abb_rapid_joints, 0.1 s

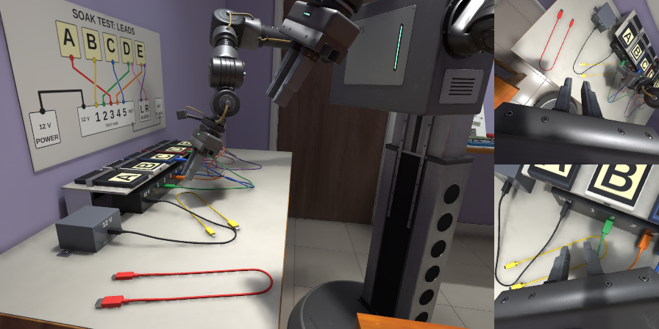R joints 98 10 -126 98 -49 -26 -12, 606 -94 82, 50 5 -87, 12 -99 1, 25. L joints 127 49 -115 129 -56 1 -6, 503 234 304, 39 -29 -88, 0 -95 31, 17. Torso joints 732. Base. Camera 685 626 321, -31 -91 -29, -95 32 2
T_ROB_R: MoveAbsJ [97.8,9.7,-125.9,97.5,-49.5,-26.2,-11.6], vmax, fine, tool0;
T_ROB_R: g_MoveTo 24.6;
T_ROB_L: MoveAbsJ [126.8,48.7,-115.4,128.7,-56.2,0.6,-5.6], vmax, fine, tool0;
T_ROB_L: g_MoveTo 17.3;
Set_torso [732.4];
Set_base [0.0,0.0,0.0];

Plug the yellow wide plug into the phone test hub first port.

T_ROB_R: MoveAbsJ [96.8,13.6,-124.3,99.8,-41.7,-25.0,-30.9], vmax, fine, tool0;
T_ROB_L: MoveAbsJ [126.7,48.6,-115.4,128.7,-56.2,0.5,-5.5], vmax, fine, tool0;
Set_base [0.1,0.0,0.0];
